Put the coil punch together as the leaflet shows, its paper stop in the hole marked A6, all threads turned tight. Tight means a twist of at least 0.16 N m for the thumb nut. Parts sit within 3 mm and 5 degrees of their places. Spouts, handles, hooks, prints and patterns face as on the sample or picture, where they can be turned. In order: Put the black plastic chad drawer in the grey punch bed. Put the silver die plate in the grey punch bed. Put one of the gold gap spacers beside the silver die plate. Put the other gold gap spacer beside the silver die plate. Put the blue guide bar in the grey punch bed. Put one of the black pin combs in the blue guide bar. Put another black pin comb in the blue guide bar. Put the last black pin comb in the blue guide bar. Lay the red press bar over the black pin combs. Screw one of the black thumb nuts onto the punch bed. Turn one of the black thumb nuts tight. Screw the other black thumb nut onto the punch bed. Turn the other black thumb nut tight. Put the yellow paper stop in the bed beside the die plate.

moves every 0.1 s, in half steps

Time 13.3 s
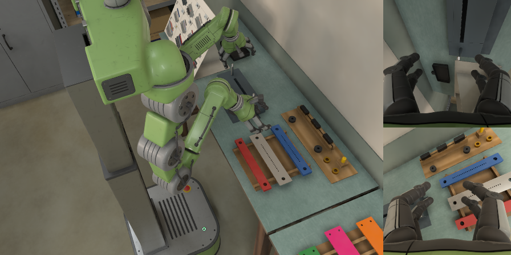C552 R542760456565575513498519402062t518461646i518539647m482539647r482461647e460750394 L526755542517594530407526473108t518562647i518438647m482438647r482562646e449730503

R498516467515534507500 L532520603513486529500
R498516467515534505500 L532528601513488527500
R498516465515534505500 L531538597511488526500
R498516465515534505500 L529550587512490525500
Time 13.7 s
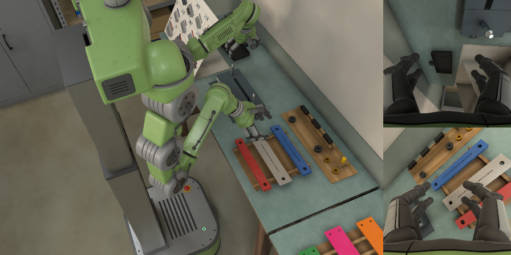C552 R542763450565576507476528407062t518461646i518539647m482539647r482461647e458750391 L532760561497593537407510466108t518562647i518438647m482438647r482562646e468724512

R498516465515534505500 L525560576511492520500e563486536
R498516465515536505500 L517560550508494512500
R496516465515534507500 L508550526505496505500
R496514465515534505500 L501534508
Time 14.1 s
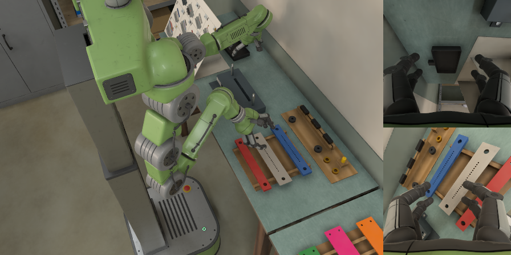C552 R542767442562579499451538422062t518461646i518539647m482539647r482461647e455750390 L536772576482589541408499460108t518562647i518438647m482438647r482562647e477723518

R498514465515534505500 L500518502
R498514465515534505500 L500506498
R500516465515534505500
R500516467515534505500
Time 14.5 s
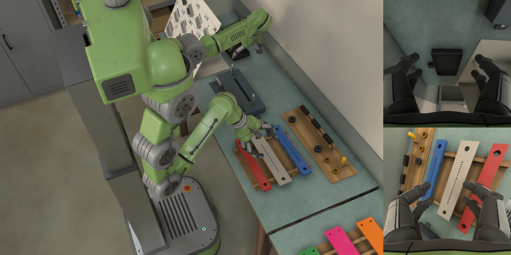C552 R541770435559581494434543438062t518461646i518539647m482539647r482461647e453749390 L536775576482589542408500460108t518562647i518438647m482438647r482562647e477724518

R499514469515532505500
R499510473511526504500
R499508482508518503500
R498504489504510501500
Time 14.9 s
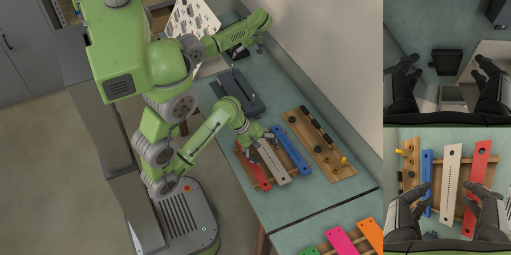C552 R542773429554584490421546459062t518461646i518539647m482539647r482461647e451749391 L536775576482589542408500460108t518562647i518438647m482438647r482562647e477724518

R497502493502504500500
hold
hold
hold
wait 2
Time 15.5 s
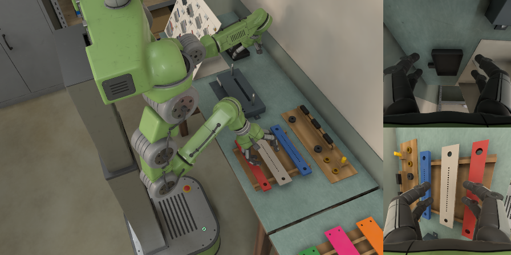C552 R541774428553584490420546461062t518461646i518539647m482539647r482461647e451749391 L536775576482589542408500460108t518562647i518438647m482438647r482562647e477724518

L491512515506500503500t500497500i500501500m500501500r500499500
L484526530513498506500t500492501i500511502m500511502r500489502
L480538541517498507500t500498500i500502500m500502500r500498500
L482544543517498507500t500496501i500508501m500508501r500492501
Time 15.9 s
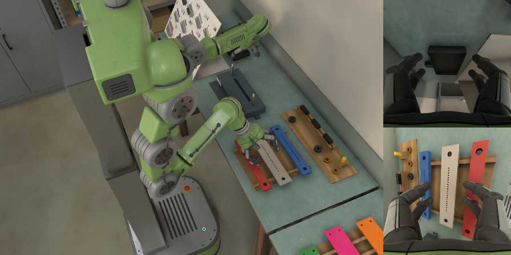C552 R541774428553584490420546461062t518461646i518539647m482539647r482461647e451749391 L533781583478584549409500459098t518557647i518443647m482443647r482557647e478726518

L485540536513498504500t500487500i500520500m500520500r500480500
L490530521t500502500i500501500m500501500r500499500
L492516509t500505499i500493499m500493499r500507499
L494508501t500506499i500490499
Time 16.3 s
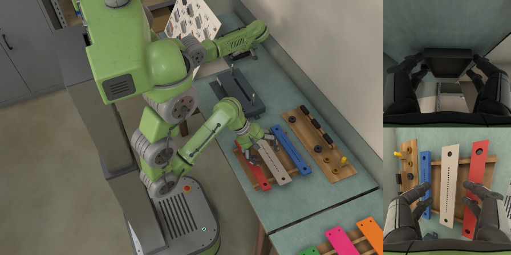C552 R541774428553584490420546461062t518461646i518539647m482539647r482461647e451749391 L532787587476582552409500458096t518558647i518445647m482446647r482554647e478728520

Lt500502499i500494499
Li500498499
Lt500491500i500502500m500502500r500498500
L498498500t500491500i500505500m500504500r500496500
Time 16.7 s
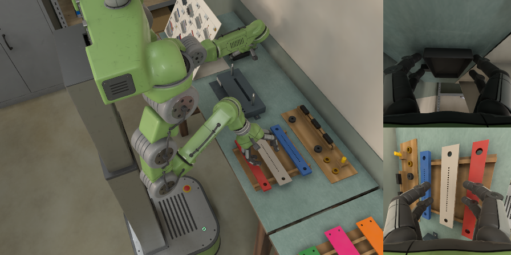C552 R541774428553584490420546461062t518461646i518539647m482539647r482461647e451749391 L532786587476582552409500458095t518554647i518443647m482443647r482557647e478728520

Lt500494500i500505500m500504500r500496500
Lt500499500i500505500m500504500r500496500
L498498500i500505500m500504500r500496500
Li500505500m500504500r500496500
Lt500502500i500502500m500501500r500499500
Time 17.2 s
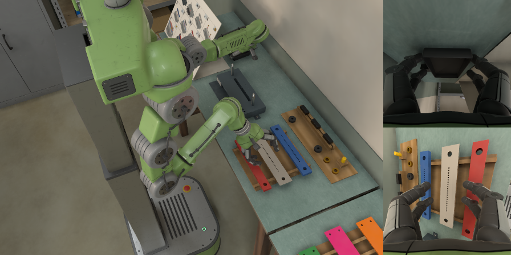C552 R541774428553584490420546461062t518461646i518539647m482539647r482461647e451749391 L532786587476582552409500458088t518552647i518448646m482449647r482551647e478728520

Lt500496500i500507500m500507500r500493500
L501498496t500490500i500514500m500514500r500486500
L510498479500502500500t500487500i500517500m500517499r500483499
L522498459498504500500t500489500i500515500m500511499r500489499
